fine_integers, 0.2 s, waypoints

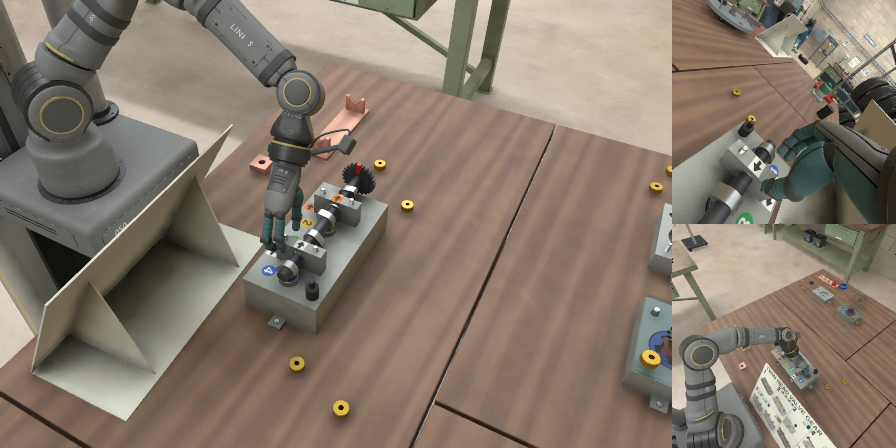R 476 27 982, 6 1 -100, 4 -100 0, 37, tips 13 15 105, 18 64 105, 3 64 105. Base. Camera 836 -501 1635, -33 63 -70, 88 47 0
47607,2686,98249,-31343,-650,-961,3673,1293,1474,10470,1760,6393,10538,298,6420,10535,0,0,0

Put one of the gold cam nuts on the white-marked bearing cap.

51882,-1055,99567,-31184,-2939,-788,3787,1311,1380,10469,1757,6387,10534,302,6477,10531,8,-17,0
